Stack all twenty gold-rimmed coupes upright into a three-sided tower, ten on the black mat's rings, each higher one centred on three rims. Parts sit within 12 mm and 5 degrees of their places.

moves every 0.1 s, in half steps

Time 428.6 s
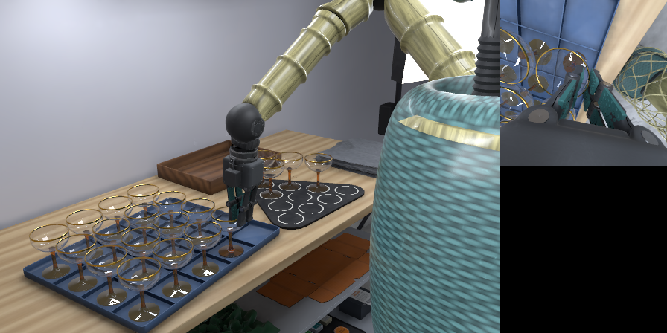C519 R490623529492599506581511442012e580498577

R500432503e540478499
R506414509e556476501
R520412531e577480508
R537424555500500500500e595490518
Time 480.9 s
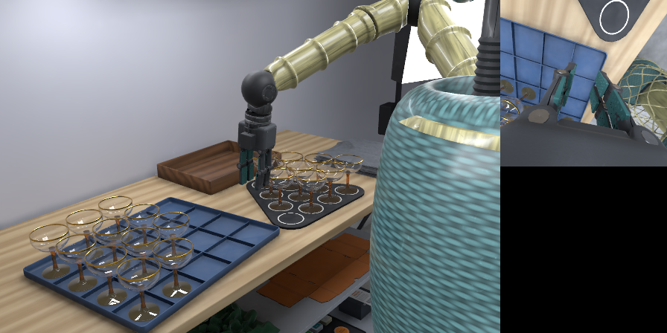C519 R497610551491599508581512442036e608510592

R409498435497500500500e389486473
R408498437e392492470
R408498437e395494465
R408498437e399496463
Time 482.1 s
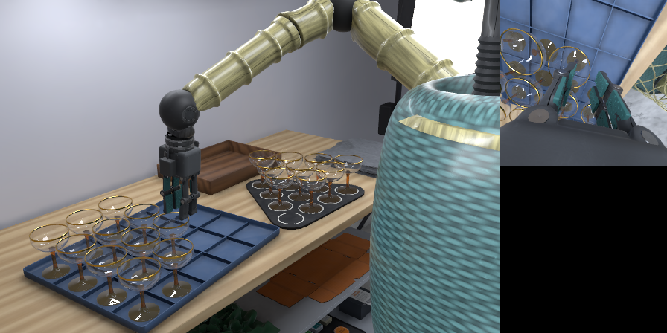C519 R456614523491599507581511442036e557510573

hold
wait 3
R502500501
hold
hold
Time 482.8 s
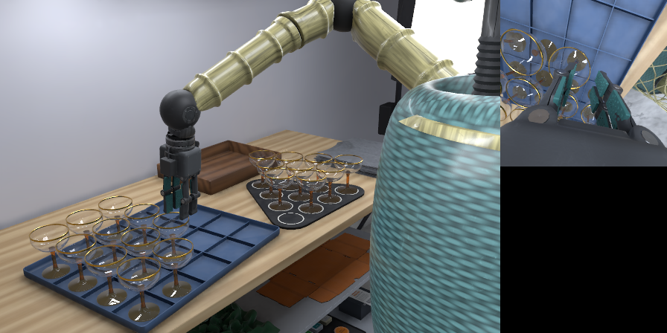C519 R456614523491599507581511442036e557510574

hold
R500514500
R500528500
R500538500e488520504
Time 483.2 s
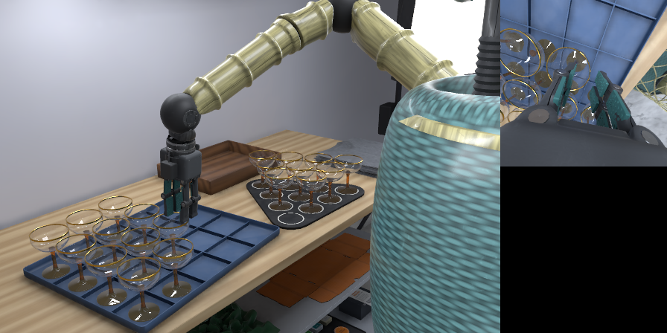C519 R456616523491599506581511442036e556511574

R500540500e487522505
R501534498
R500522500500500500500
R501510498
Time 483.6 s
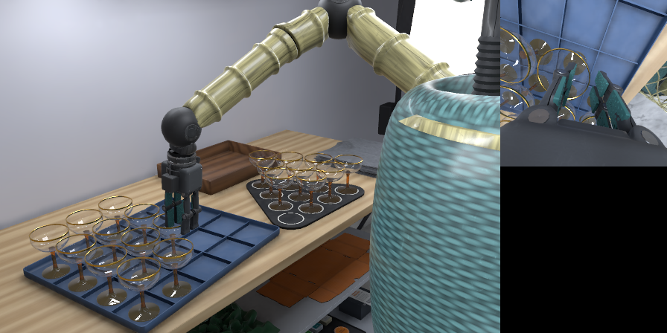C519 R456624523491599506581511442036e554515574

R500504500
hold
R500500500500500500464
hold
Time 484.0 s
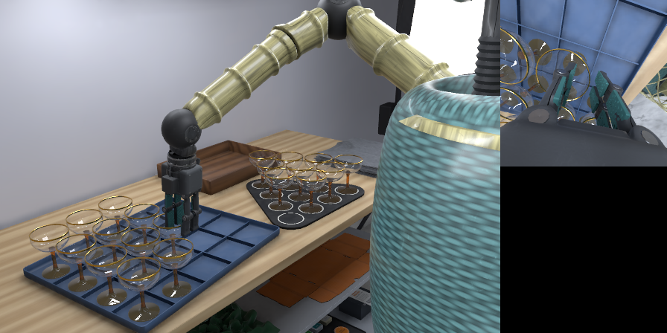C519 R456625523491599506581511442036e554515574

hold
hold
hold
hold
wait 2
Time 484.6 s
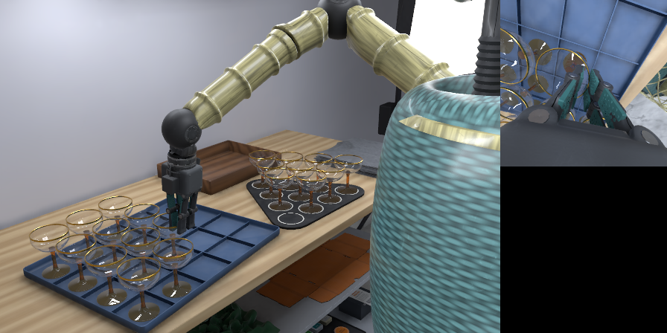C519 R456625523491599507581511442012e554515574

R500482500
R500462500
R503432500e524476500
R509414504e538468502
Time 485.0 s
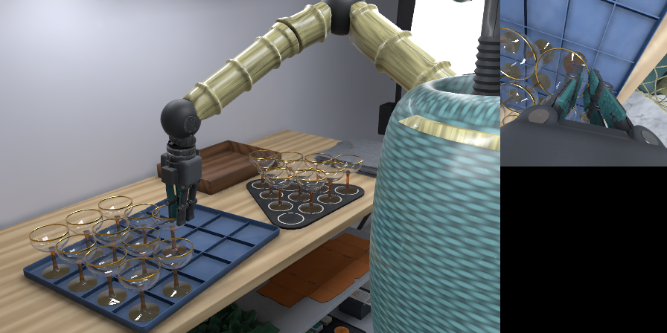C519 R456617523491599506581511442012e557512574

R535420523e561464514
R563440540e582470526
R584468555e595484538
R592492560e599496543
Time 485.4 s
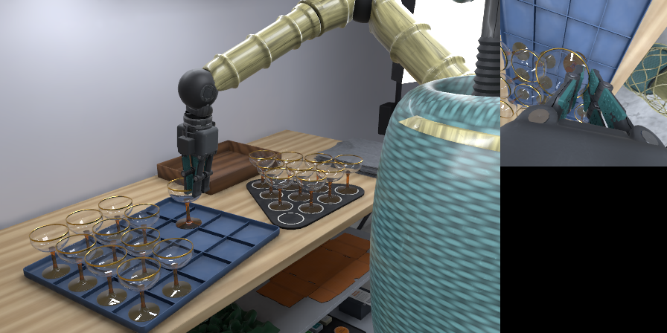C519 R465604529491599507581511442012e573505579

R594504562e600502542
R593506559e603506539
R595506560503500500500e608508535
R595504560e610512532
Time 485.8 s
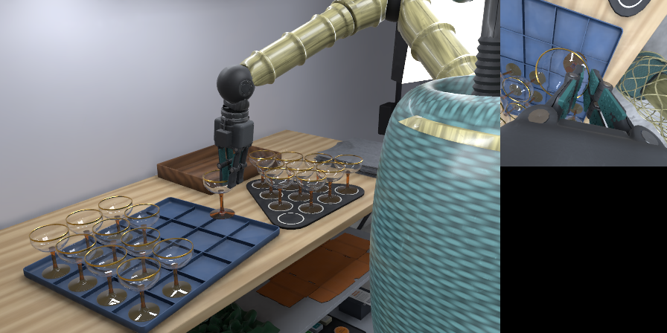C519 R488605544490599507581512442012e596507588

R595506560e614518529
R594504562500500500500e616522526
R594506562e619528523
R595504560e619532516
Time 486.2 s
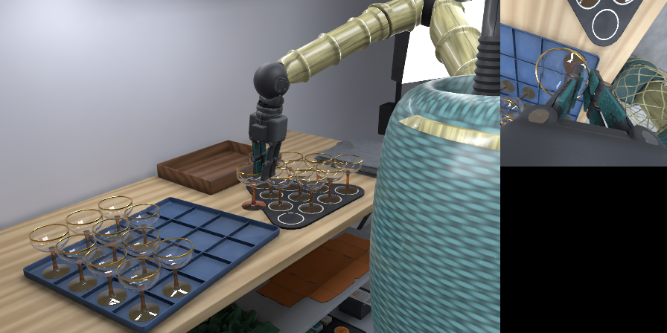C519 R508606557490599507581513442012e621512594

R593510559e617538512
R588516555e607542508
R572526547e589544506
R556538535
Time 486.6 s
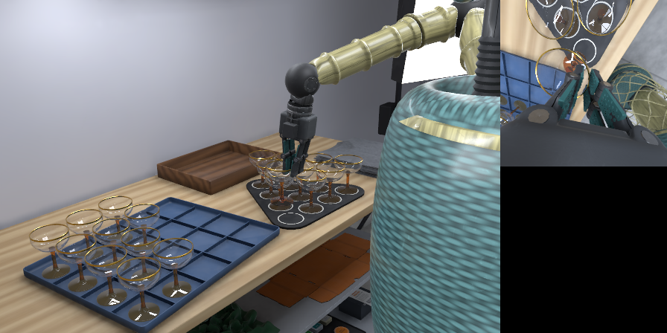C519 R526610568490599507581512442012e644521596

R531538522
R513530509
R503516500
R501506498502500501500
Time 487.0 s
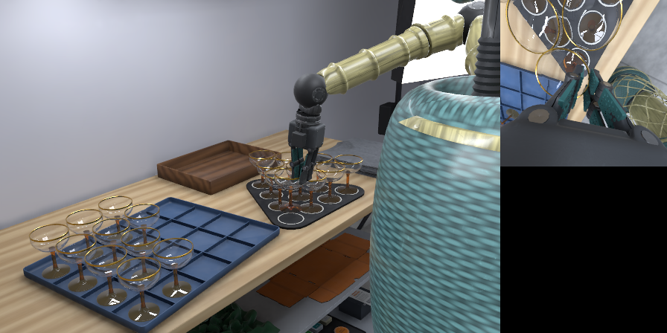C519 R531616571490599507581512442012e648525596

hold
hold
R498498499
hold
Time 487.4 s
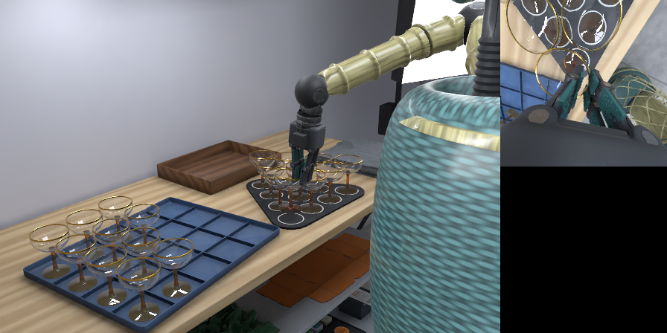C519 R531616572490599508581513442012e648525596

R497498498
R497498498
hold
hold
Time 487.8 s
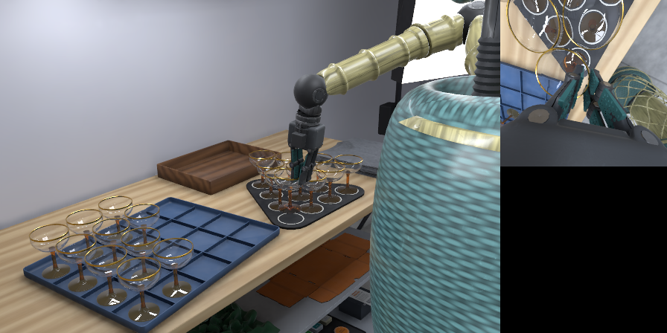C519 R531616571490599508581513442012e648525596

hold
R501510498
R502522497
R501530498
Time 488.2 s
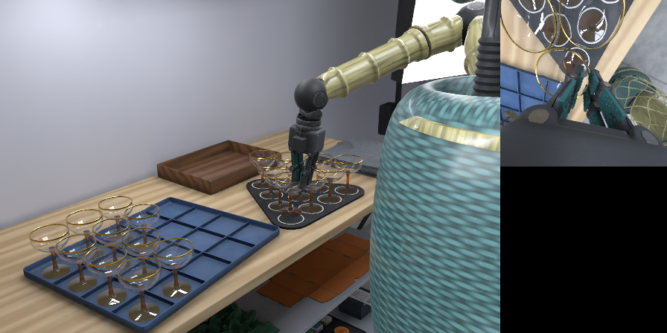C519 R531620571490599508581513442012e647525597

R500530500
R500524500e491512506
R501514498e497512505
R501506498
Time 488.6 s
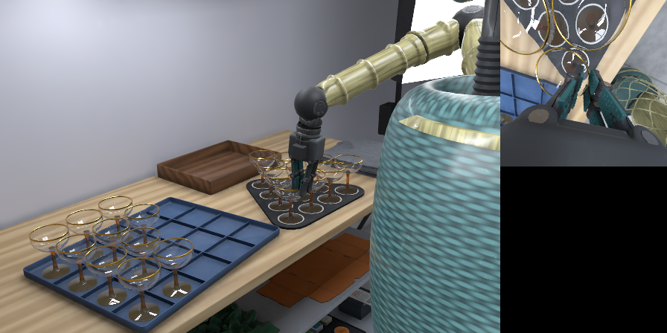C519 R531624571490599508581513442012e646527598

hold
hold
R498502499501500498524
hold
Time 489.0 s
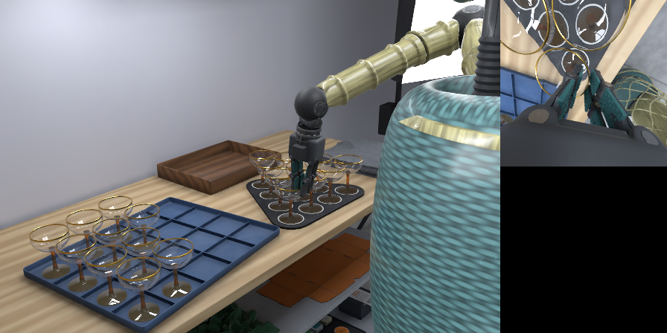C519 R531624571490599509581513442024e645527598

hold
hold
hold
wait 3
R502500501
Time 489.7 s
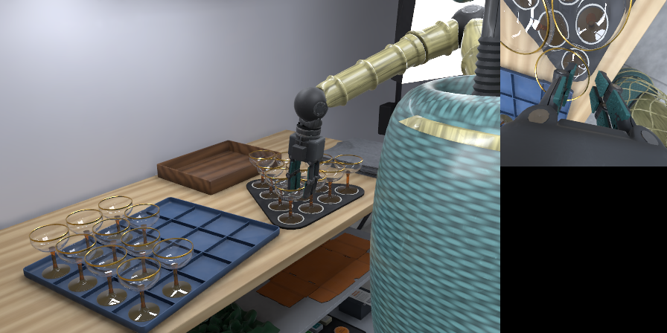C519 R531624571490599509581513442036e645527598

hold
hold
hold
R500478497
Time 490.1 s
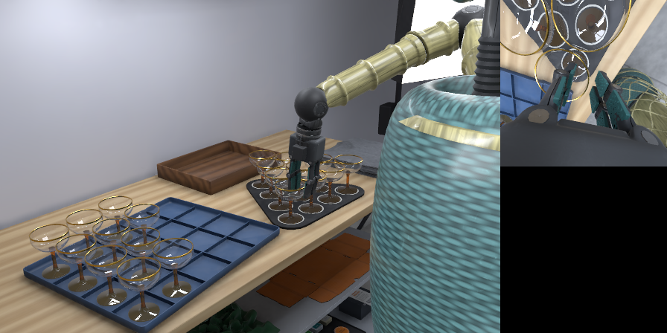C519 R531624571490599508581513442036e646527598

R495454497
R471438489
R443440479e447460492
R414460469498500499500e410460495
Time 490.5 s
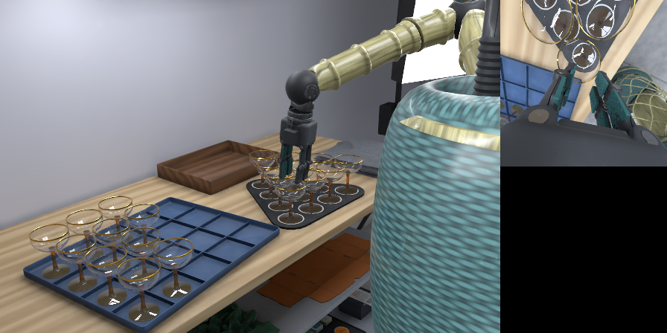C519 R525613569490599509581513442036e641521596

R401482464e385464497
R395494462e377468494
R395498462e378476489
R393498461e381482484
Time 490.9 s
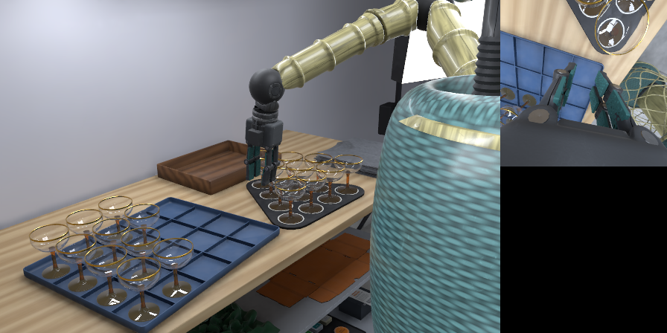C519 R501610560491599508581512442036e616513594

R393498461e385490482
R393498461e389494477
R395498462500500500500e391496474
R393496464e393500471
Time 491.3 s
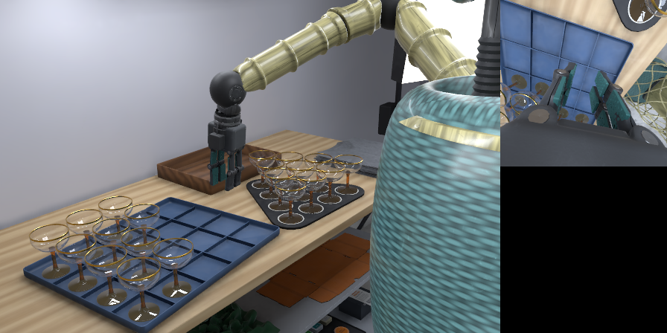C519 R478610552492599508581511442036e591511589

R393498464499500502500e397504469
R395498462e401508467
R395498462499500502500e402510462
R395498462e403516461
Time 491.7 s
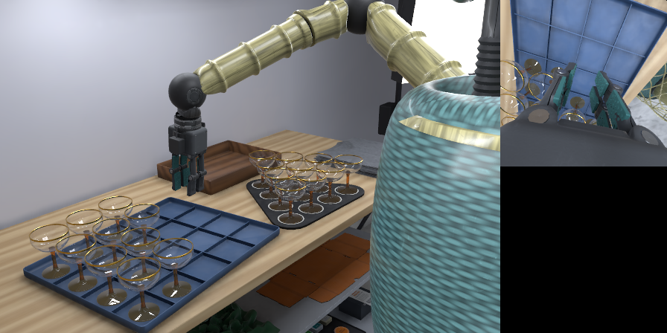C519 R455609544492599506581510442036e569513582

R398502464e409518460
R410510471e419520462
R429516476e434522468
R454522485
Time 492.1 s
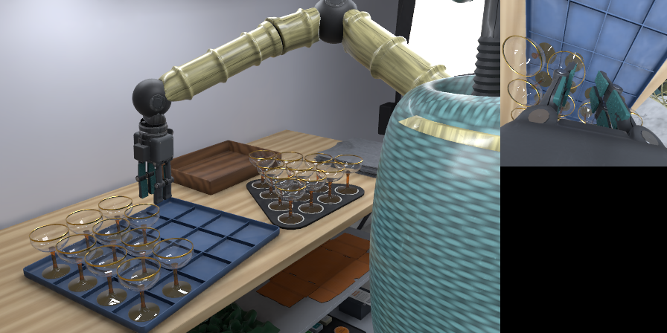C519 R438611537492599506581510442036e552517574

R476524493
R491516499
hold
hold
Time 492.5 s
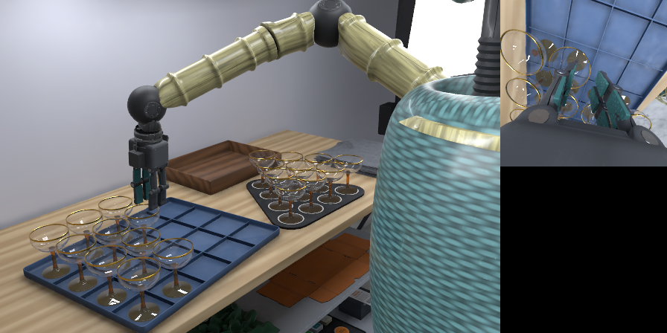C519 R436614537491599507581511442036e548519572

hold
R500514500
R500528500
R500538500
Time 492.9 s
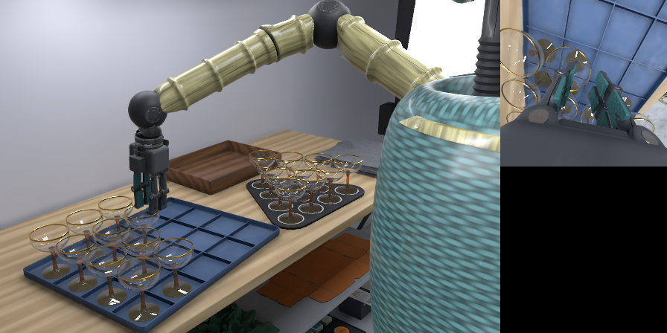C519 R436618537491599507581511442036e547520572

R500540500e493522507
R503534500
R502524501
R500512500
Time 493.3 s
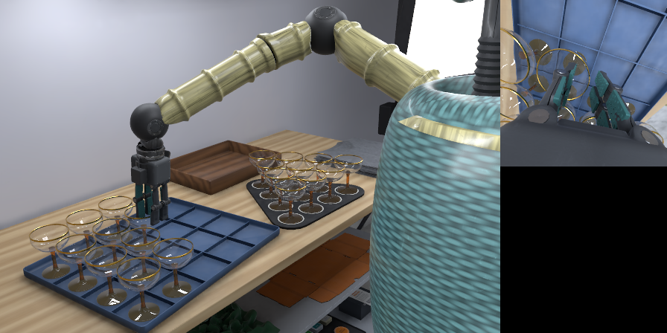C519 R436625537491599507581511442036e546524573

hold
hold
R501500498500500500464
hold
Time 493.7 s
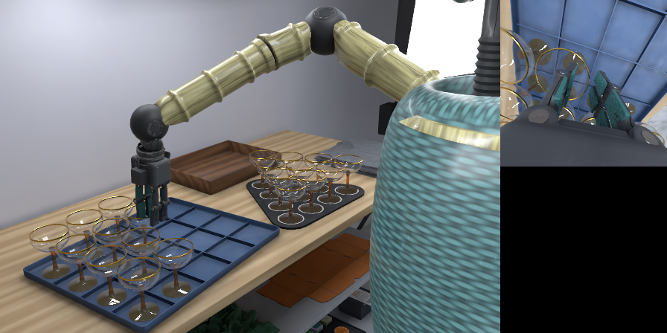C519 R436625537491599507581511442024e546524573

R500500500
hold
hold
hold
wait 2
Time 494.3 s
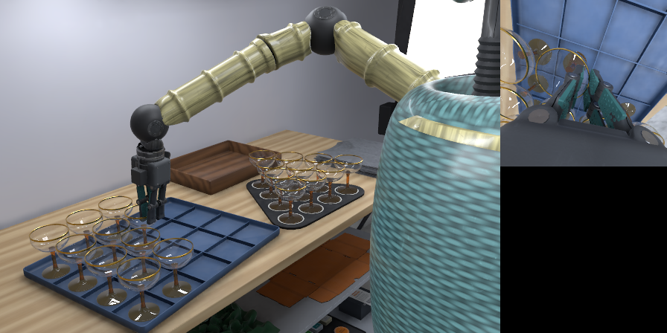C519 R436625537491599507581511442012e546524573

R500482500
R500460500
R502430501e518472498
R510412507e529466504
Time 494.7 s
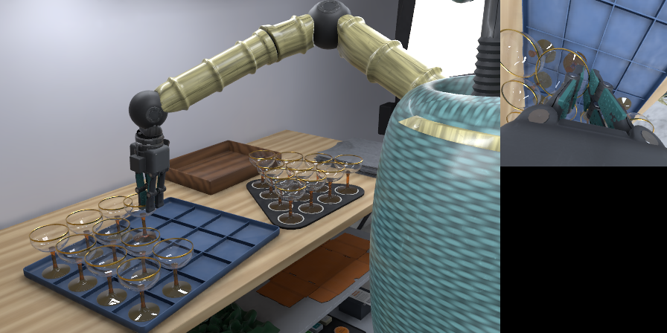C519 R436614537491599507581511442012e548520573

R528412530e550462513
R547426551e567466526
R565448568e581478538
R572468578e588486543
